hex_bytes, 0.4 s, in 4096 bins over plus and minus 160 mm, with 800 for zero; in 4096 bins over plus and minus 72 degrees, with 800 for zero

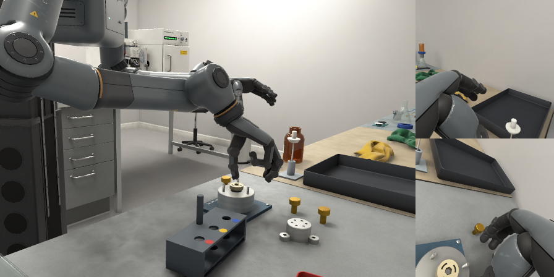R 107 239 752, 0 100 0, 100 0 7, 55, tips 17 11 123, 27 83 125, 6 83 125, -13 41 66. L 163 122 1129, 45 64 -63, -89 32 -32, 96, tips 17 13 122, 29 -106 123, 6 -107 125, -18 -107 121. Base. Camera 337, 1 21 98, 100 -4 0

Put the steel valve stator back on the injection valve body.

4A6A8680C80680482D677800800800800800800800800800800800800800800800800800800000800800800800800800800800800800800800800800800
